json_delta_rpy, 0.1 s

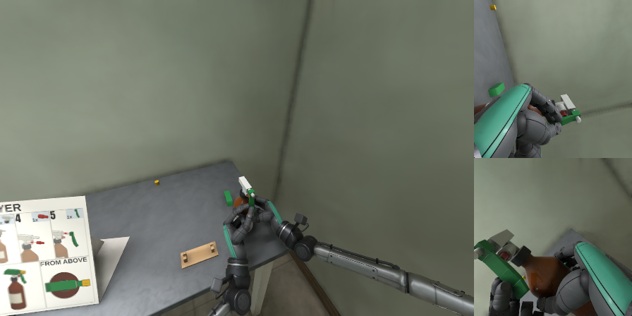R 483 4 968, 13 99 -9, 99 -13 1, 67, tips 16 8 125, 20 90 127, 4 89 125, -12 89 122, -27 88 110. L 428 -5 1033, 63 -54 56, -69 -72 8, 1, tips 14 -37 124, 23 -50 124, 5 -57 125, -10 -43 56, -22 -42 51. Base. Camera 100 6 1444, 82 6 -56, 7 -100 0

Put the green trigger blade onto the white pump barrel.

{"right": {"grip": 0.54}, "left": {"grip": 0.12, "thumb": {"thumb_x": 0.8, "thumb_y": 5.2, "thumb_z": 0.0}, "index": {"index_x": 1.0, "index_y": -5.4, "index_z": 0.0}, "middle": {"middle_x": 0.0, "middle_y": -5.2, "middle_z": 0.0}, "ring": {"ring_x": 0.4, "ring_y": 0.6, "ring_z": 1.5}}}
